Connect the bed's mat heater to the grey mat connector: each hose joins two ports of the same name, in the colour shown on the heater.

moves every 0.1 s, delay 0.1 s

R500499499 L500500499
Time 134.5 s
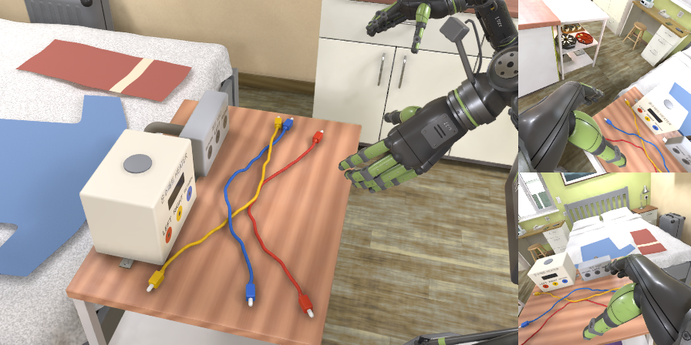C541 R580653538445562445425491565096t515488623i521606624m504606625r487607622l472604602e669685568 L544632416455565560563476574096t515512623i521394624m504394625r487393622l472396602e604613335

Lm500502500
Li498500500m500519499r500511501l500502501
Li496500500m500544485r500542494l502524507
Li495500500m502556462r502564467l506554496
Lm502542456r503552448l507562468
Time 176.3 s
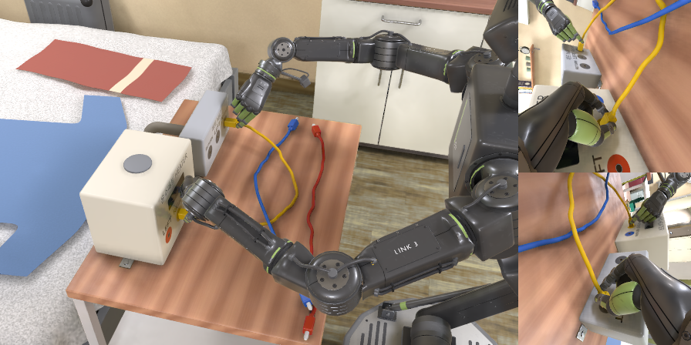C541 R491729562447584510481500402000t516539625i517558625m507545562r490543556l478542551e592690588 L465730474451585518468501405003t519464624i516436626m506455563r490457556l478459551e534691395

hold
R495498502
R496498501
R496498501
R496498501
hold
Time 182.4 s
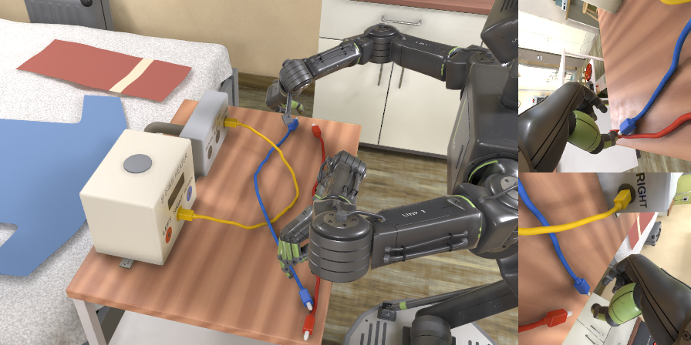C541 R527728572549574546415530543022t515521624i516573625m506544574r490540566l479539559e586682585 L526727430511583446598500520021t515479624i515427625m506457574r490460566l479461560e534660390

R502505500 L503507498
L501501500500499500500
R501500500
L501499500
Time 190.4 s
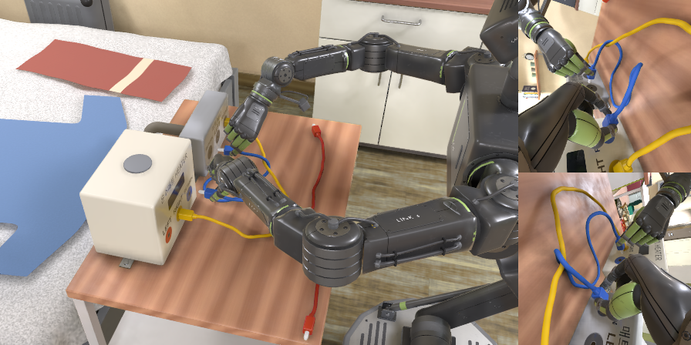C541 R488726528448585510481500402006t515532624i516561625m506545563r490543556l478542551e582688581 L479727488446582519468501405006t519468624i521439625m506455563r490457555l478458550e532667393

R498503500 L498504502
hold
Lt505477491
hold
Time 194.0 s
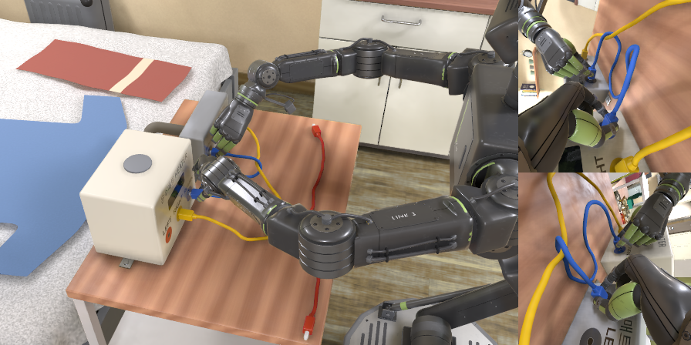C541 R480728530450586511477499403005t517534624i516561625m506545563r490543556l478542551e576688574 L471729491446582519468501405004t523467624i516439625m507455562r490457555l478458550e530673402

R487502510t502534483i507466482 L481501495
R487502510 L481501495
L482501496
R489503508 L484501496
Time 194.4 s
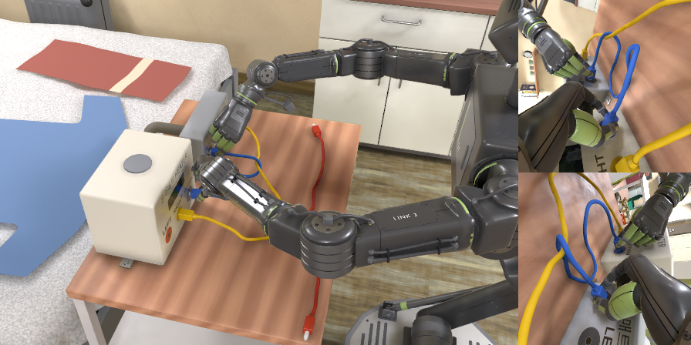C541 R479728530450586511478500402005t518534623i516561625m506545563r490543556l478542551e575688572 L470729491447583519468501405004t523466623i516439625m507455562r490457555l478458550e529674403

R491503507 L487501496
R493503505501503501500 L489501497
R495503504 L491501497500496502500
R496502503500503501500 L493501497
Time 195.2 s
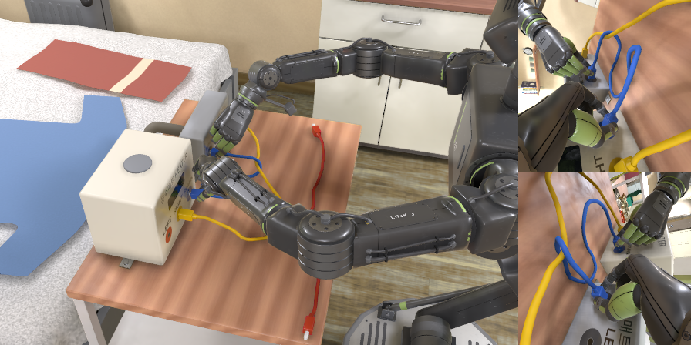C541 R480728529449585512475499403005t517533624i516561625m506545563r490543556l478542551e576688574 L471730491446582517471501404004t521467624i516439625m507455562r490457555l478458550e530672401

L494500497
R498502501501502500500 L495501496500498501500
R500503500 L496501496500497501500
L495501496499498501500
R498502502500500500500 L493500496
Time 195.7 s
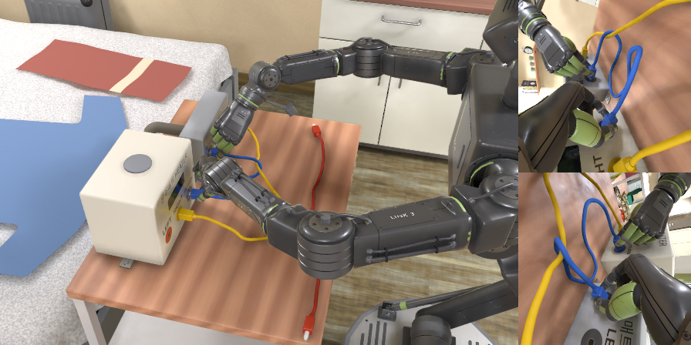C541 R480728529450585514474500403005t516533624i516561625m506545563r490543556l478542551e576688575 L471730491445582517472501404005t520467624i516439625m507455562r490457555l478458550e530672401

R496501503500499500500 L491500495500500501500
R494501504 L489500495
R493501505501499500500 L487500495500500501500
R492501506 L486500496
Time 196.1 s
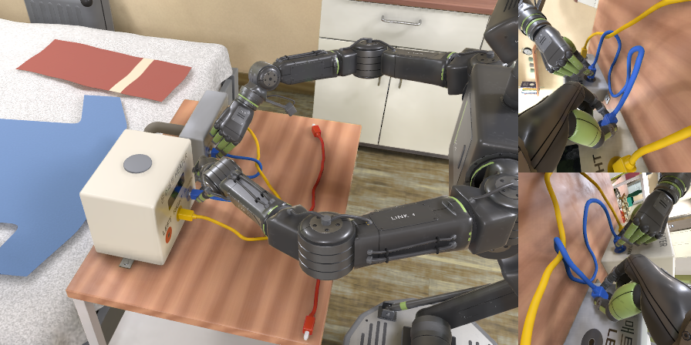C541 R480729529450586512475500403005t516533624i516561625m506545563r490543556l478542551e576688574 L471730491446582517470501405005t520466624i516439625m507455562r490457555l478458550e530673401

R491502507500500501500 L484500496500499501500
R489502507500500501500 L483501496
R488503508 L481501495e499501504
R487503509 L480501495500498502500e499499504
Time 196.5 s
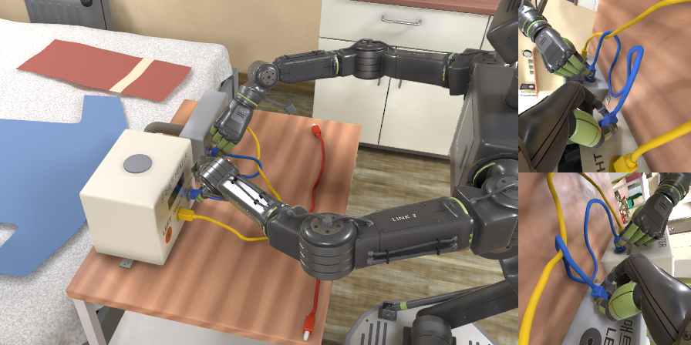C541 R479728529449586511478500403005t517533624i516561625m506545563r490543556l478542551e575688573 L470730491447583518468501405004t520466624i517439625m507455562r490457555l478458550e530674402

R487503509 L480502496
R487503508 L480502496
R488504507 L482501496
R492503506 L488501496
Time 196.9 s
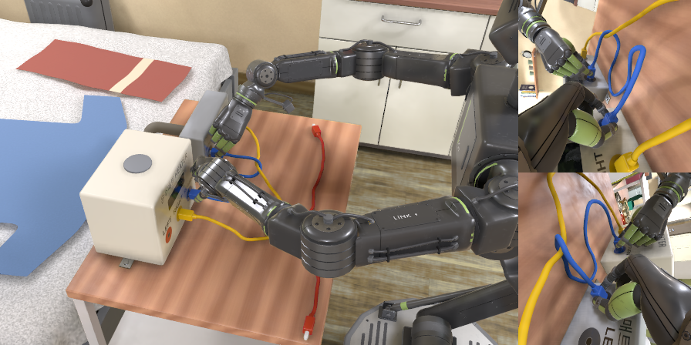C541 R479728530450586511478499402005t518533624i516561625m506545563r490543556l478542551e574688572 L469730491447583519468501405004t521466623i517438625m507455562r490457555l478458550e529675404

R496502504501502501500 L490500495500497502500
R497502503501503501500 L492500496500496502500
R499502502501503501500 L494500496
R500502501500503500500 L496500497500497501500
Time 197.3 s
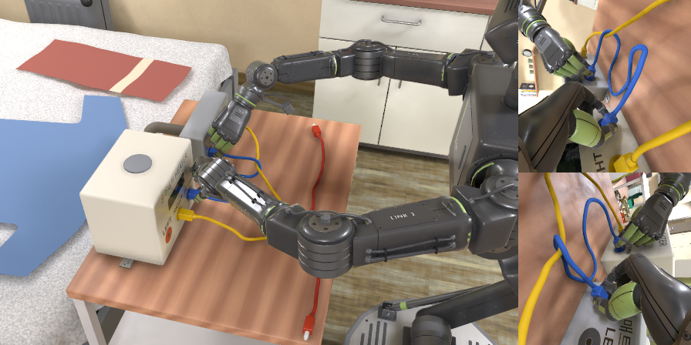C541 R478728529449585512477500403005t518533624i516561625m506545563r490543556l478542551e575688573 L469730491446582518469500405004t520466624i516439625m507455562r490457555l478458550e529673402

R500501501500502500500e500497502 L496499497
Re499496501 L496499497500498501500
R499501501
hold
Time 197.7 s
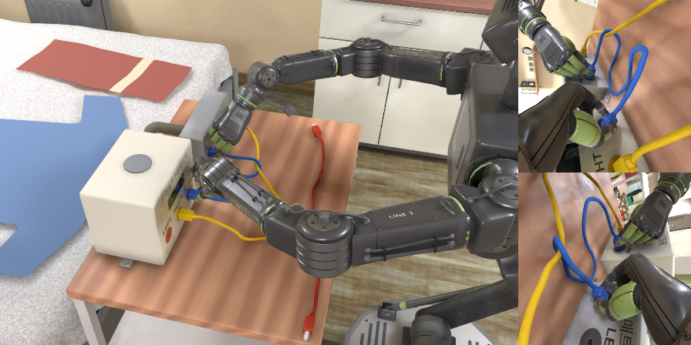C541 R479729529449585513475500403005t517533624i516561625m506545563r490543556l478542551e576687574 L470730491446582517471501404005t519466624i516439625m507455562r490457555l478458550e529672401

hold
R501501500 L497499497
R502501499 L499499497
R503501498t505534483i507467483 L501499498
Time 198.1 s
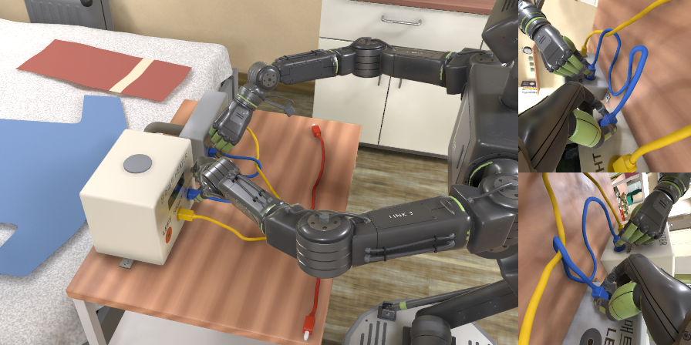C541 R479729529449585513475499403005t516533624i516561625m506545563r490543556l478542551e576687574 L470730491445582517471501404005t519466624i516439625m507455562r490457555l478458550e530672401

L501499498
R503501498 L501499498
hold
hold
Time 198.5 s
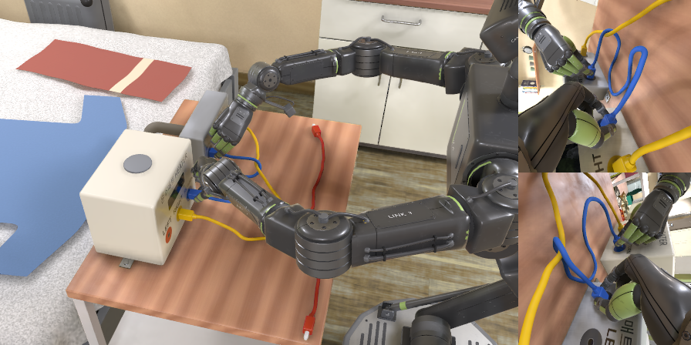C541 R479729529449585513474500403005t516533624i516561625m506545563r490543556l478542551e577687575 L470730491445582517471501404005t518467624i516439625m507455562r490457555l478458550e530671401

R502500498t504522492i504479492 Lt502478492i504522492
R501500498t501504499i501496499 Lt500496499i500504499
Rt500498500i500502500 Lt500502500i499499500
Rt500497500i499504500 Lt500504500i499497500
Rt499492500i499508500m500500502r500499501l500499501 Lt500509500i500493500m500500502r500501501l500501501
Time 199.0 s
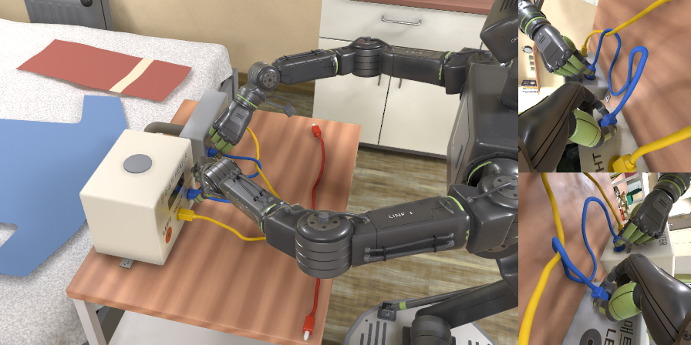C541 R479729529449585513474500403008t516531624i516562625m506545563r490543556l478542551e576687575 L470730491445582517472500404007t518468624i516437625m507455562r490457555l478458550e530671400

Rt499489500i499511500r500500503l500500503 L501498499t498511500i500490499m500503504r500501502l501503503
R504496499t499491500i499507500m500498507r500498506l500499504 L504495499t498508500i500490499m500501506r500502506l500501504
R507492498t500496500m500498508r500499504l501497504 L508492499t498504500i500497500m500500506r500501504l501502504
R510487498t500500501m500499508r501497504l501498505 L511488498m500500506r500501507l501501505
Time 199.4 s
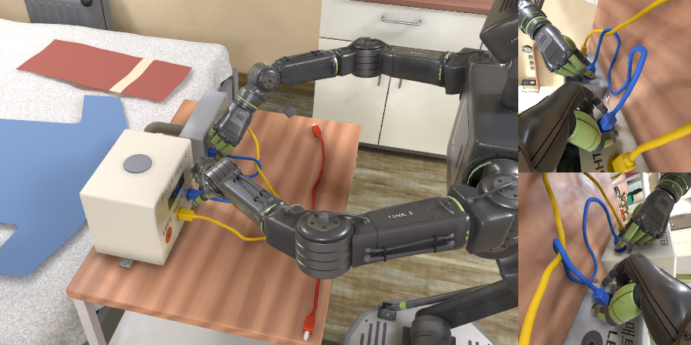C541 R479729529449585513474500403022t515521624i515572625m506544566r490542559l478541554e577687575 L470730490445582516472500404021t517478624i515427625m507457566r490458558l478460553e530670400

R511485498t500501500r500498503 L511486497m500500505r500501505l501501504
R508490499t500501500r500499503 L508490499t499500500m500501504r500501504l500500504
Rl501500502 Lr500500502l500500502
Rm500500501r500500502 L501499500r500500501
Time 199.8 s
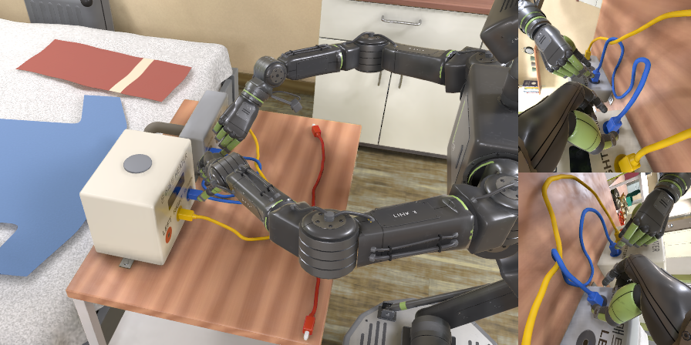C541 R483724528449585513474500403022t515521624i515572625m506543573r490539564l478539558e579685578 L474725489445582516472500404022t516479624i516427625m507456573r490460565l479461558e531667397

Rr500501502
R501498499 L501498500
R501493499e498494499 L502494500e499493502
R501486499e498487499 L502486500e499486502
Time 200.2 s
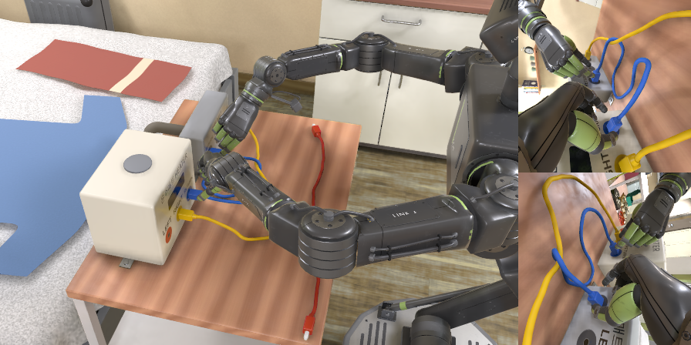C541 R483724528449585513474500403022t515521624i515572625m506543574r490540566l479539560e579685578 L474725490445582516472500404022t515479624i516427625m507457574r490460566l478461559e531667397

R501478500e499482499 L501478500e500482501
R502475500e499480498 L501474499e500481501
R501475500e499478498 L501475499e500479501
R501477500e498477498 L501477500e499479502
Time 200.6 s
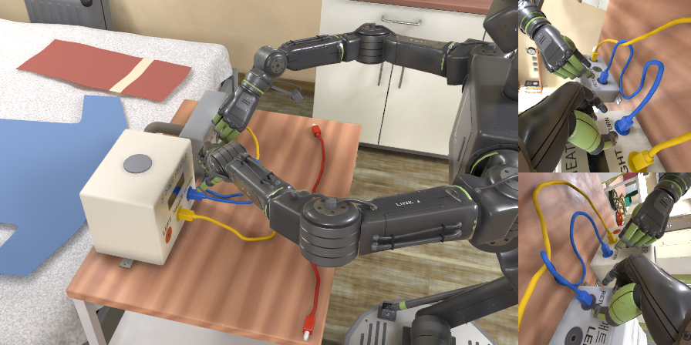C541 R483716528449585513474500403022t515521624i515572625m506543574r490540566l479539560e578678578 L474717489445582516472500404022t515479624i516427625m507457574r490460566l478461559e531659397

R501478500e499478498 L501478500e499479502
R501478500e499479498 L502478500e499480502
R502482500e499481498 L502482500e499482502
R502489499e499488498 L501489500e500489503
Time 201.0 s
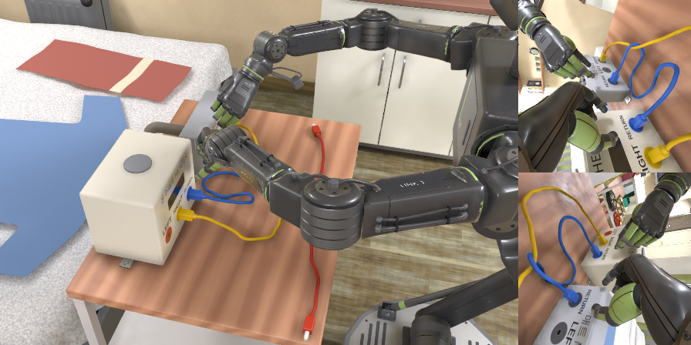C541 R483707528449585513474500403022t515521624i515572625m506543574r490540566l479539560e578668578 L474708490445582516472500404022t515479624i516427625m507457574r490460566l478461559e531649397

L501497499e500498501
hold
R501498500
hold
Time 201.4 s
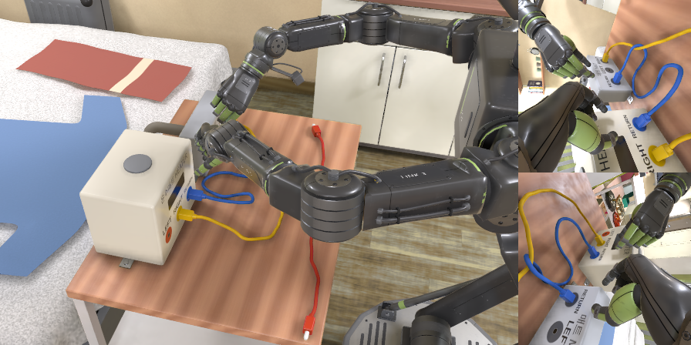C541 R483704528449585513474500403022t515521624i515572625m506543574r490540566l479539560e579665578 L474706489445582516472500404022t515479624i516427625m507457574r490460566l478461559e531646397

hold
R505499501500502500500 L505498496500497500500
R510499504500504500500 L510498489500493500500
R515499507501506500500 L515499483500489500500
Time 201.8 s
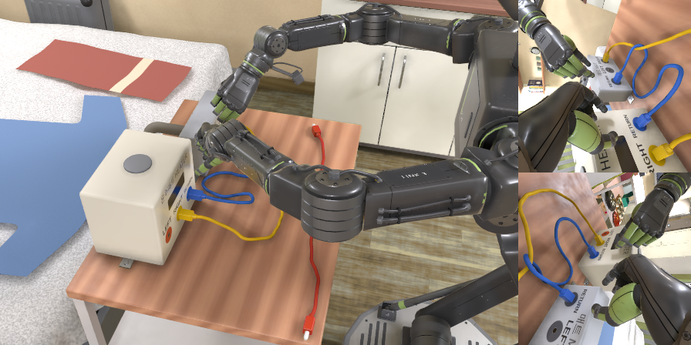C541 R483704528450585514473500404022t515521624i515572625m506543574r490540566l479539560e579665578 L474706489445582515474500404022t515479624i516427625m507457574r490460566l478461559e531645396

R518499509501508500500 L519500479500487500500e508475487
R519499510500509501500 L522501477500487499500e508490482
R522501512500511501500 L524503475500485499500e509513473
R525503513500512500500 L523504472500482499500e511525468
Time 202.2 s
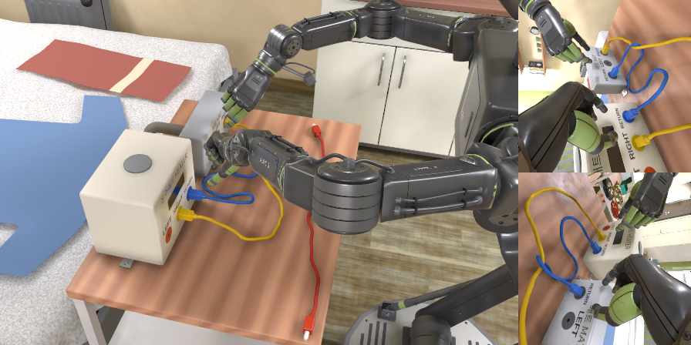C541 R490704532451585520463500407022t515521624i515572625m506543574r490540566l479539560e585664584 L481706480443582505491500400022t515479624i516427625m507457574r490460566l478461559e534636389

R527503514500513500500 L522503470501481500500e512520472
R528503515500514500500 L523503469500481500500e512515477
R529505516500514500500 L524505470500481500500e512514479
R528505516501514500500 L524505470500481500500
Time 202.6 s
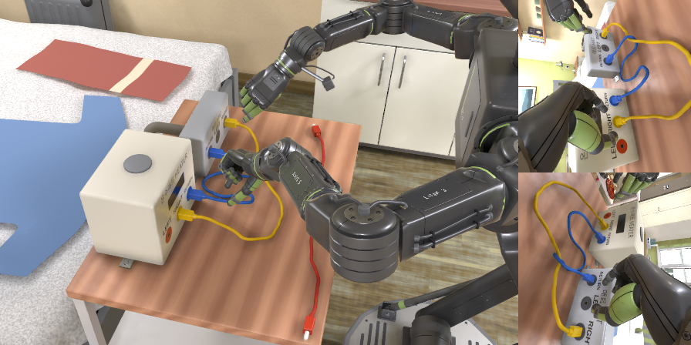C541 R503706539456585530443500418022t515521624i515572625m506543574r490540566l479539560e597664592 L492708464444582488521500402022t515479624i516427625m507457574r490460566l478461559e541646374

R528507515501514500500 L524506470500482499500
R528506515500514500500 L523506470500482499500
R528508515500514500500 L523507470500481500500
R527509516501514500500 L523508470500481500500
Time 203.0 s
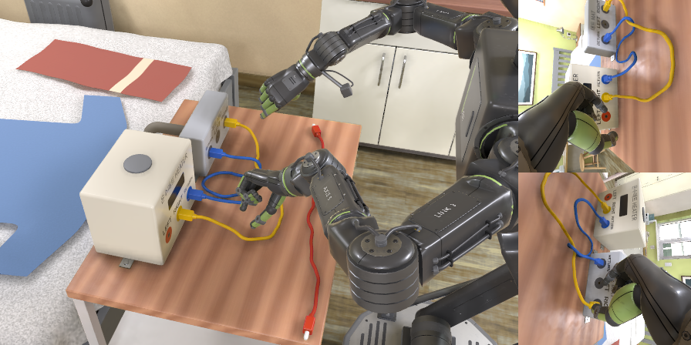C541 R514709546462584538429500429022t515521624i515572625m506543574r490540566l479539560e605666596 L501710452449583476544501410022t515479624i516427625m507457574r490460566l478461559e545650368

R527509516501514500500 L523508471500482499500
R527509515500514500500 L523509470499482499500
R527511514500514500500 L523510470499481499500e505505495
R526512514501514500500 L522511470500481500500e505504496
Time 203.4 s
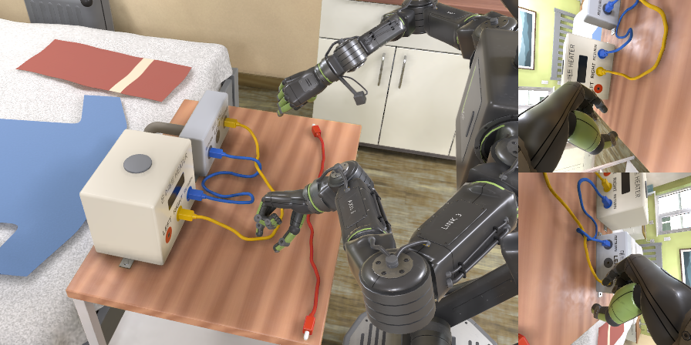C541 R526713553471584546416500446022t515521624i515572625m506543574r490540566l479539560e613668598 L511714439458583463567501426022t515479624i516427625m507457574r490460566l478461559e549654364

R525514515501514500500 L521512471500481500500e506509494
R524514515500514500500 L522514471500482499500e507510495
R524516513500513500500 L522516471499482499500
R521516512501513500500 L520515472499482500500
